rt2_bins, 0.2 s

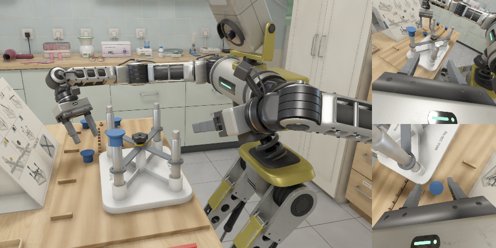R 529 -141 103, -35 43 -83, 78 63 0, 64. L 267 279 275, 34 -85 -40, -93 -37 0, 68. Base. Camera 507 854 507, -28 -89 -35, -96 30 2

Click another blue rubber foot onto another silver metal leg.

0 128 127 126 128 128 128 106 128 128 128 128 128 128 98 128 128 128
